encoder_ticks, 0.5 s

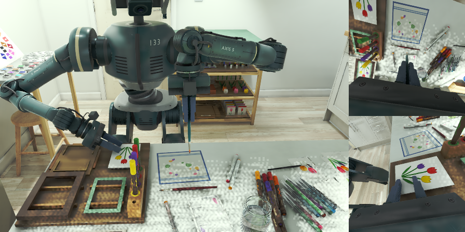R joints 14 63 -47 131 -89 43 -53, 274 -83 38, 0 83 -56, 100 0 0, 30. L joints 98 42 -78 112 94 -103 70, 429 161 241, 14 3 -99, -1 100 3, 7. Torso joints 309. Base. Camera 1084 92 601, -88 4 -48, 4 100 0
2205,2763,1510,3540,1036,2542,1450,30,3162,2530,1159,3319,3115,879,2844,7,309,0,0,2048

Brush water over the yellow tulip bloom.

2206,2761,1507,3536,1030,2547,1456,30,3184,2375,1164,3374,3232,899,3076,0,309,0,0,2048
